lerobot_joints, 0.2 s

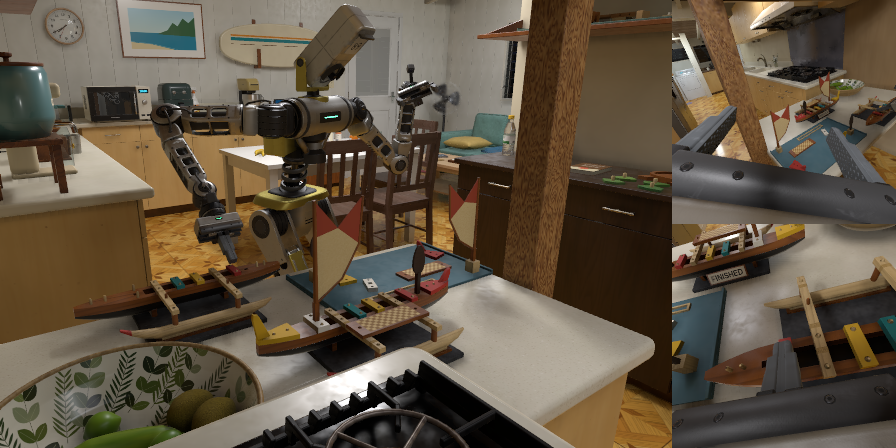R joints 86 142 -130 122 -12 -7 -96, 197 -549 849, 74 -29 -60, -37 -93 0, 0. L joints 19 39 45 138 -68 84 -27, 311 238 1211, 57 -82 -7, -77 -50 -38, 110. Torso joints 396. Base. Camera 1042 -1322 1276, -54 79 -29, 82 57 0
{"right_j1.pos": 86.5, "right_j2.pos": 142.1, "right_j3.pos": -129.5, "right_j4.pos": 122.2, "right_j5.pos": -11.6, "right_j6.pos": -6.5, "right_j7.pos": -96.1, "right_grip.pos": 0, "left_j1.pos": 19.1, "left_j2.pos": 38.8, "left_j3.pos": 45.4, "left_j4.pos": 138.0, "left_j5.pos": -68.4, "left_j6.pos": 84.4, "left_j7.pos": -27.0, "left_grip.pos": 100, "t1.pos": 396.1, "forward.pos": 0.0, "left.pos": 0.0, "turn_left.pos": 0.0}

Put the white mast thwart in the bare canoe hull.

{"right_j1.pos": 81.1, "right_j2.pos": 143.5, "right_j3.pos": -124.7, "right_j4.pos": 125.3, "right_j5.pos": -10.2, "right_j6.pos": -6.0, "right_j7.pos": -94.6, "right_grip.pos": 35, "left_j1.pos": 19.0, "left_j2.pos": 38.7, "left_j3.pos": 45.4, "left_j4.pos": 138.0, "left_j5.pos": -68.4, "left_j6.pos": 84.4, "left_j7.pos": -27.0, "left_grip.pos": 100, "t1.pos": 396.3, "forward.pos": 0.0, "left.pos": 0.0, "turn_left.pos": 0.0}
